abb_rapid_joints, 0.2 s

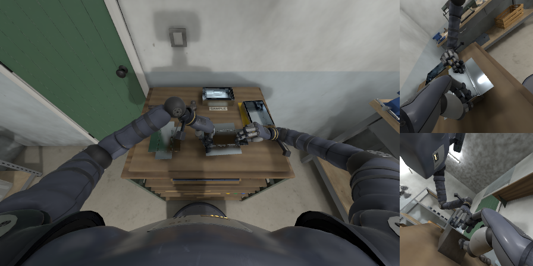R joints 49 50 -89 63 6 87 49, 448 -190 82, -6 90 -43, -3 42 91, 20, tips 15 30 124, 23 64 125, 6 65 125, -10 40 66, -21 39 59. L joints 45 24 -57 104 67 -73 -24, 439 -21 93, 0 -1 -100, -6 100 -1, 0, tips 16 -38 124, 25 -51 123, 4 -52 123, -10 -42 56, -22 -42 51. Torso joints 796. Base. Head 0 56. Camera 120 0 615, 56 0 -83, 0 -100 0
T_ROB_R: MoveAbsJ [48.9,49.6,-88.6,63.2,5.8,86.8,49.4], vmax, fine, tool0;
T_ROB_R: g_MoveTo 19.9;
T_ROB_R: Set_thumb [15.0,29.5,123.8];
T_ROB_R: Set_index [23.4,64.3,125.0];
T_ROB_R: Set_middle [6.2,64.6,125.1];
T_ROB_R: Set_ring [-9.7,40.1,66.4];
T_ROB_R: Set_little [-20.9,39.3,59.5];
T_ROB_L: MoveAbsJ [44.8,23.9,-57.0,104.5,67.0,-73.3,-24.2], vmax, fine, tool0;
T_ROB_L: g_MoveTo 0.0;
T_ROB_L: Set_thumb [16.3,-38.1,123.6];
T_ROB_L: Set_index [24.8,-50.8,123.0];
T_ROB_L: Set_middle [3.8,-51.8,122.7];
T_ROB_L: Set_ring [-10.1,-42.1,56.3];
T_ROB_L: Set_little [-21.9,-41.7,51.3];
Set_torso [795.8];
Set_base [0.0,0.0,0.0];
Set_head [0.1,56.0];

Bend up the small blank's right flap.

T_ROB_R: MoveAbsJ [49.0,49.6,-88.6,63.3,5.7,86.7,49.6], vmax, fine, tool0;
T_ROB_R: g_MoveTo 20.4;
T_ROB_R: Set_thumb [14.6,29.7,124.1];
T_ROB_R: Set_index [23.4,64.8,125.0];
T_ROB_R: Set_middle [6.2,64.8,125.1];
T_ROB_R: Set_ring [-9.7,40.2,66.7];
T_ROB_R: Set_little [-21.4,39.4,59.5];
T_ROB_L: MoveAbsJ [52.6,16.9,-64.0,99.6,61.9,-86.3,-16.3], vmax, fine, tool0;
T_ROB_L: g_MoveTo 0.1;
T_ROB_L: Set_thumb [21.0,-75.7,102.3];
T_ROB_L: Set_index [19.8,-38.0,117.4];
T_ROB_L: Set_middle [5.2,-38.9,114.9];
T_ROB_L: Set_ring [-10.2,-42.8,55.7];
T_ROB_L: Set_little [-21.3,-41.2,51.8];
Set_base [0.3,0.0,0.0];
Set_head [0.1,55.9];
